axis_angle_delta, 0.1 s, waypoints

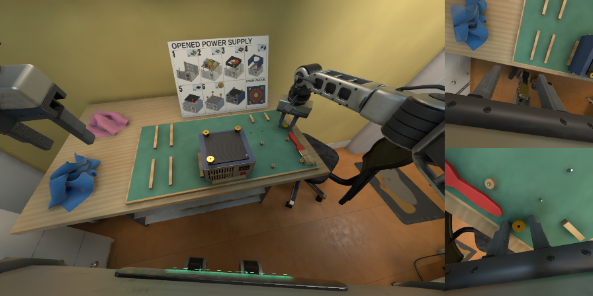R 590 -240 31, 0 0 -100, 38 92 0, 32. L 281 293 260, 16 3 -99, 23 -97 0, 61. Base. Head 3 51. Camera 116 3 457, 62 3 -78, 5 -100 0

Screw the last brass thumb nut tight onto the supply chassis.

right position: 0.0 0.0 0.0; rotation: -0.26 0.41 -0.88 0.4; gripper: 0.0
left position: 0.0 0.0 0.0; rotation: 0.62 -0.40 0.67 0.8
base: 0.0 0.0 0.0
head: -0.8 -0.2
